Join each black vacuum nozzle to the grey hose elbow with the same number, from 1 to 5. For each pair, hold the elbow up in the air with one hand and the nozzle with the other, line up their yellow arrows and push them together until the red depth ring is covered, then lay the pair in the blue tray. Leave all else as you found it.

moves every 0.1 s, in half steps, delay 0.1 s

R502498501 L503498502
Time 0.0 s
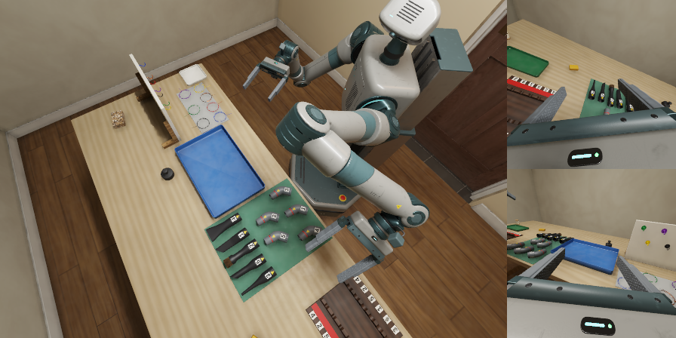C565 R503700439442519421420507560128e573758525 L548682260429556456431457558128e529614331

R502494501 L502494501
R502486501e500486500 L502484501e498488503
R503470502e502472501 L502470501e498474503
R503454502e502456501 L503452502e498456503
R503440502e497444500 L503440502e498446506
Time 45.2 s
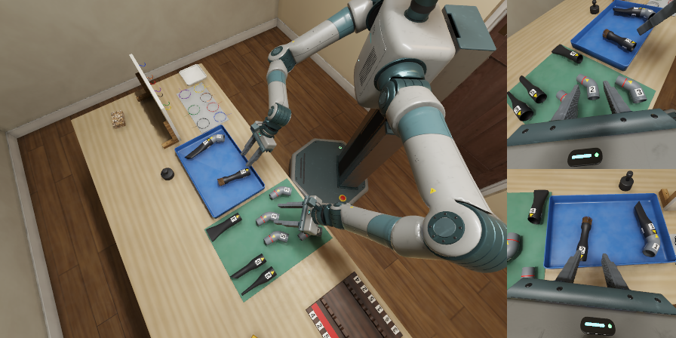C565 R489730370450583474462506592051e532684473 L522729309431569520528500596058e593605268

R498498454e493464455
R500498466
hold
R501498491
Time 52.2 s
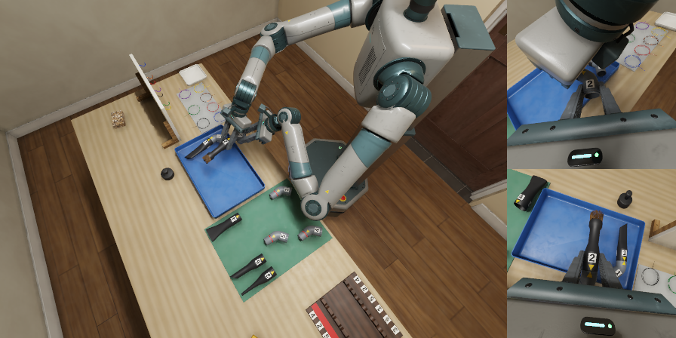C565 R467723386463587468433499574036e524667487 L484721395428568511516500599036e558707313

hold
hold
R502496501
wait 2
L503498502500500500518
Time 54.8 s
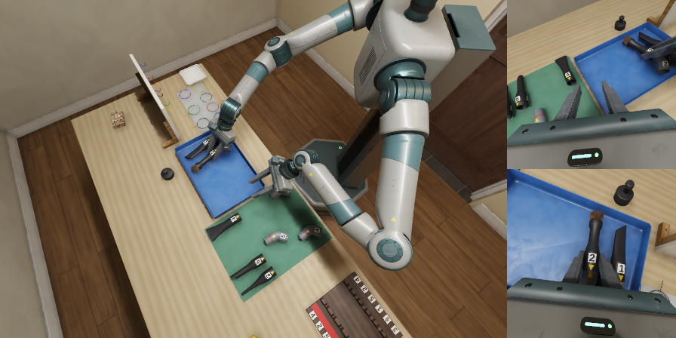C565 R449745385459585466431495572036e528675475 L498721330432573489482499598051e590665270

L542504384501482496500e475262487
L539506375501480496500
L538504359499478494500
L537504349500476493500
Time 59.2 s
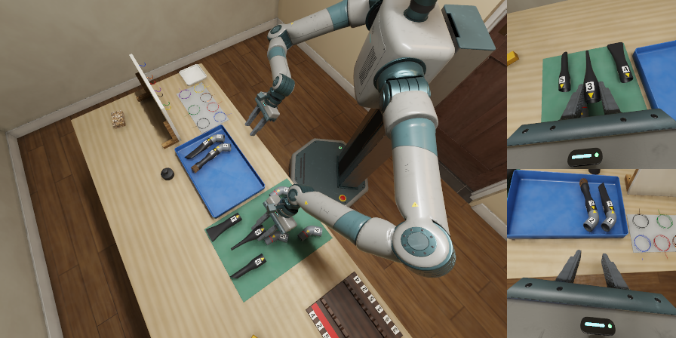C565 R494729411448583479462499593051e533684509 L501731294447579470451500587036e588628266

R502500501 L470500641499508502500
L465500650500508500500
L463500656502508501500
L464498659500510503500
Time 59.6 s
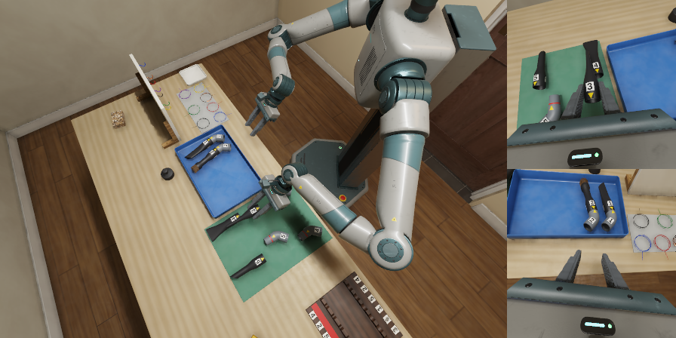C565 R494730411448583479462499593051e533684509 L496732315446579472454500589036e590665270

L465496657499510502500
L466496656499510502500
L467498654500508500500
L470510641502508501500e421594616
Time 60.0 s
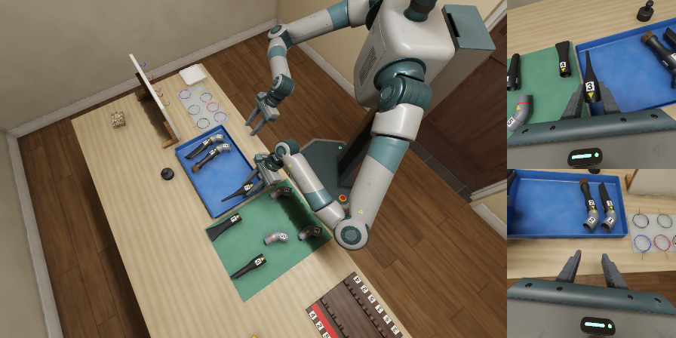C565 R494730411448583479462499593051e533684509 L490732340444579475459500591036e577690286

L475528623
L483550589
L491566553
L497564525499502502500
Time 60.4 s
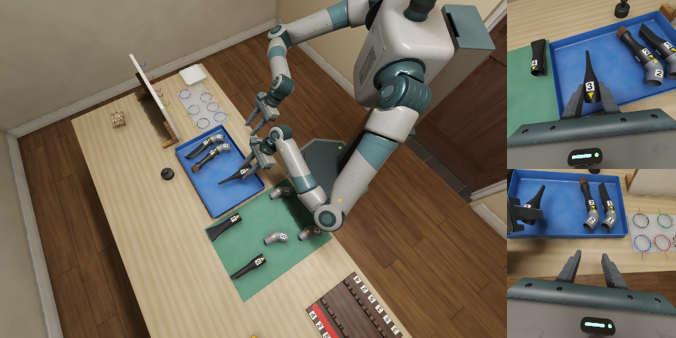C565 R494730411448583479462499593051e533684509 L486737358443579476461500592036e567704303

L501548508
L500526503
hold
hold
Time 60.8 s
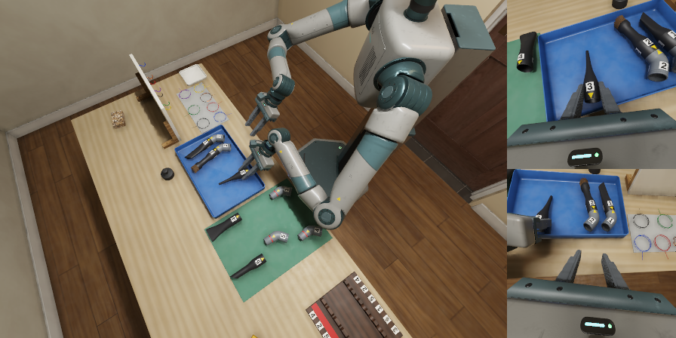C565 R494730411448583479462499593051e533684509 L485745360443578476462500593036e568707305

hold
hold
L503498500500500500516
hold
hold
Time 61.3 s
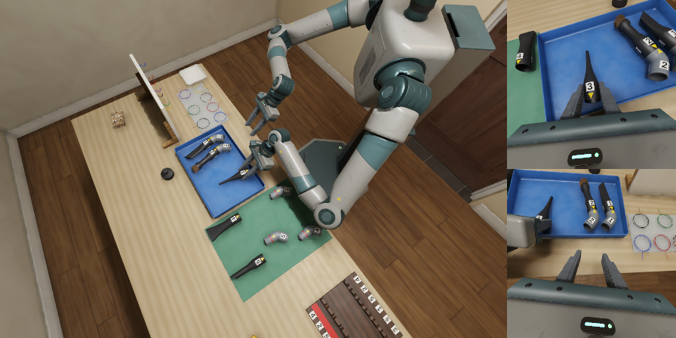C565 R494730411448583479462499593051e533684509 L485745360443578477462500593050e569707305

hold
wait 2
R503498500 L503490502
R501498491 L505464504
R500498480 L509432504
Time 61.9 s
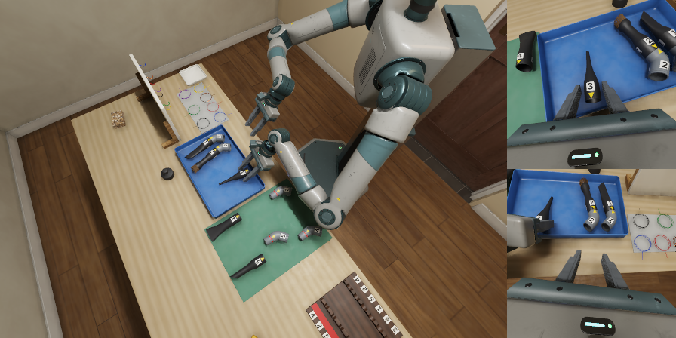C565 R494730411448583479462499593051e533684509 L485745360443579477462500593052e569707305

R497496466e490494466 L518402503500502500500
R497496453e490494453 L529394494499508502500
R495496442e489494443 L549416476499520504500
R496498438e492496440 L560448457500530507506
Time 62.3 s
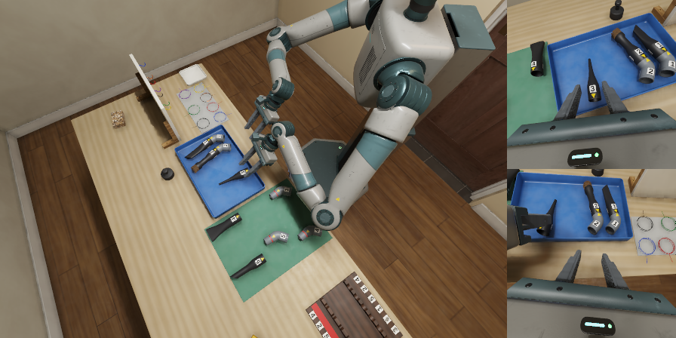C565 R493730405448583479462500593051e532684504 L488731360442578478464500593052e565704304

R495496435 L558476433500540507500
R496496438 L545486417499544509500
R495496442 L539490412499542509500
R494498446 L539492412500538507500
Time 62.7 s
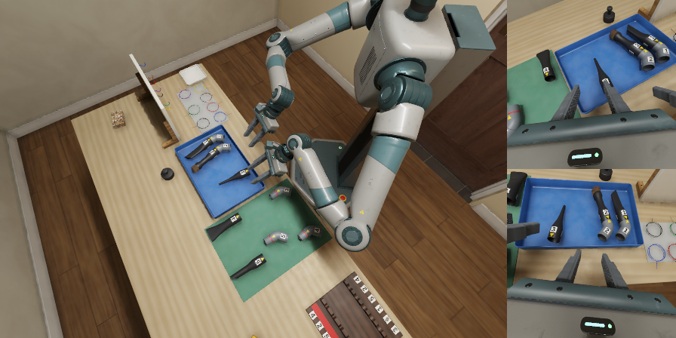C565 R492730395448583479462499593051e531683494 L496727349435575490484499599058e578688285

R496496450 L547492421500534507500
R497496453 L554492428501530506500
R496496455 L560492437501526506500
R496496450 L572494448502526504500
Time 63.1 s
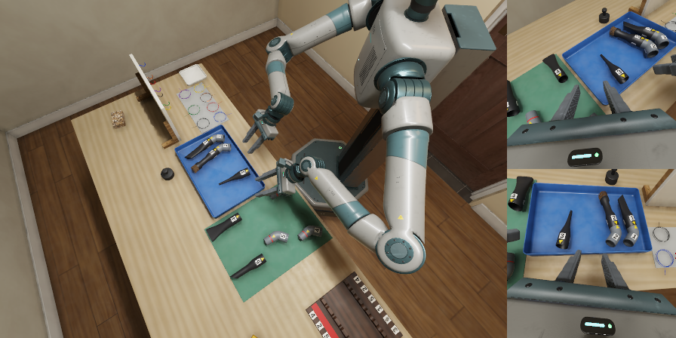C565 R491729386448583479462499593051e531683486 L503726335431572502502499600058e591653267

R494498446 L587496459504528505500
R495496442 L602496485510532507500
R495496442 L614496516516536509500
R496496440 L619494544522538511500
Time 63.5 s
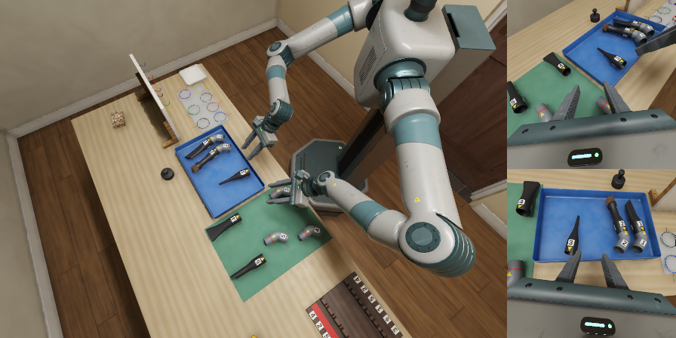C565 R490730378448583479462499593051e531682477 L516725329429569515517497598058e589620266

R496496440e502482440 L620492560523538512500
R496498440e496468440 L604500558520532510500
R494498444e495462442 L576512548513522507500
R495498449e500470446 L542522530505510504500
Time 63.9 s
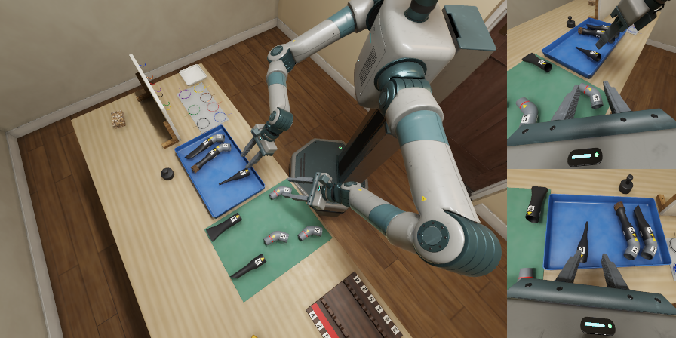C565 R489729368448583479462499593051e531679468 L534725337430562536536488592058e593613267

R497498460e503482458 L517528517499500502500
R499498474 L505526506496498499500
L502516504496498499500
hold
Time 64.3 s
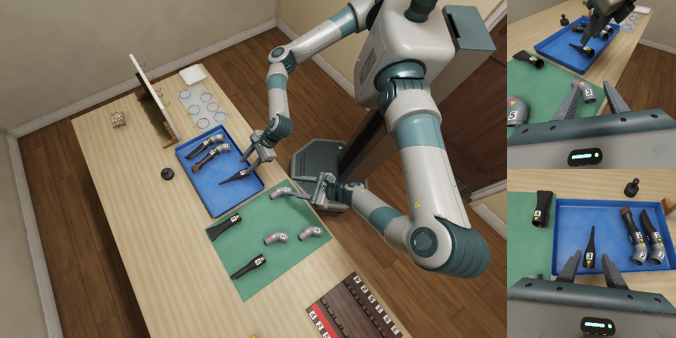C565 R488730362448583479462499593051e531675461 L537729340430561537538488592058e594619266

hold
hold
hold
R497520498497500500500
R491542496 L499504502497498500500
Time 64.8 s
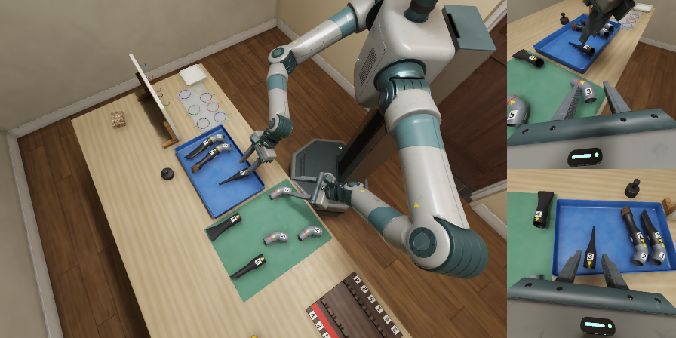C565 R488730361448583479462499593051e531675460 L537730340430562536537489592058e594621265

R486564495496498499500 L490532500490490497500
R486570495 L483562500482482494500
R490564497 L483580500479480492500
R494552498 L488578499480482490500
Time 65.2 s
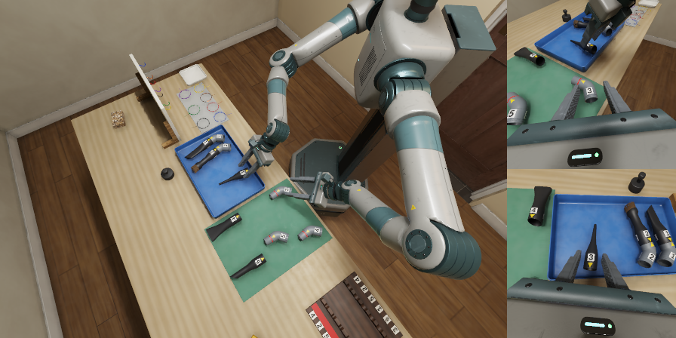C565 R486738360448582477462501592051e533679460 L536734340429564531534492594058e594627265

R498534499 L496556499484488491500
R502520501 L500532500
R502508501 L503516502
R502502501500500500460 L503506502498498499460
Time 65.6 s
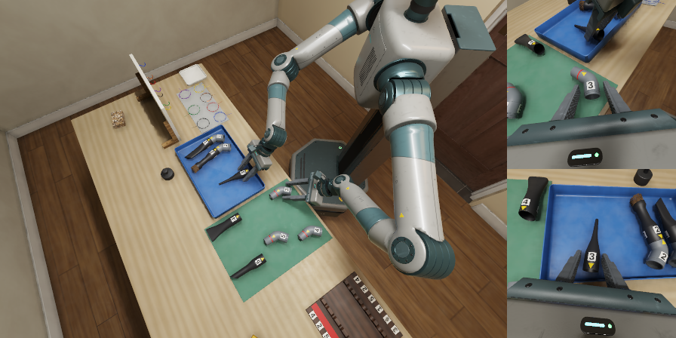C565 R485745360448582477461501592051e535682459 L534744339430569519526499597058e595642265

R502500501500500500460 L502502501500500500460
R502498501500500500460 L502498501500500500460
hold
R500494503500500500460 L502492501502502501500
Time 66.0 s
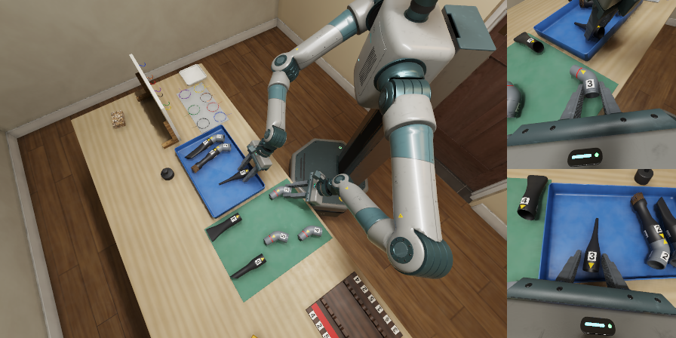C565 R485746360448582477461501592046e535683459 L534745339431570518525500597036e595643265

R502484501500500500490 L502462504509508504500
R502468501500500500490 L498430506517514507500
R503446502500500500490 L482408504517516507500
R500428503 L460410501514512505500
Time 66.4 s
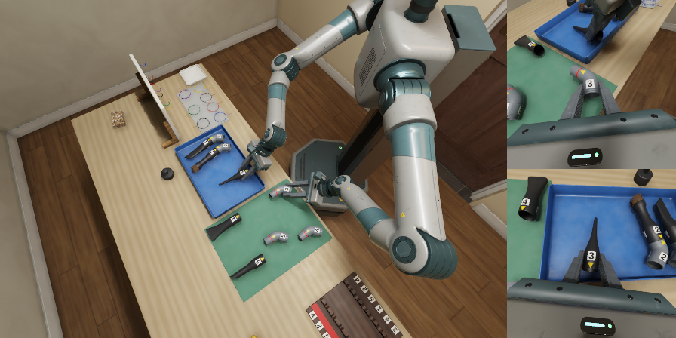C565 R485744360448583477461501592036e535682459 L534741339430568523528497596036e594637265

R494426505500498500500 L428434490502500501500
R485432504497494500500 L402460481490488497500
R468446507496488502500 L388478491485482497500
R448458507493482503500 L385484518486482495500
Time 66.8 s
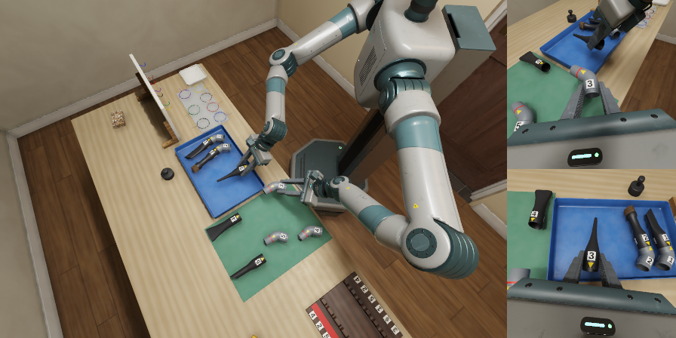C565 R484734360449582476460502592036e532677460 L524730338430566527531494595036e593624265

R430466511493476503500 L391484555491484496500
R419472513492474501500 L402482587
R416472513490472503500 L414482613498492499500e468734548
R415474515490472503500 L426480629500494500500
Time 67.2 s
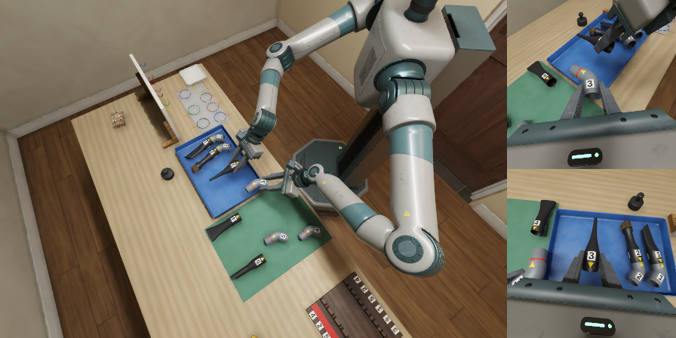C565 R474728361451581468450504587036e529672465 L506728343430569516522499598036e591645266

R421474514491472506500 L436480639500494500500
R431476514492474504500 L449478646500494500500
R451482516493480503500 L455476648502494501500
R475486517 L459474646502492501500
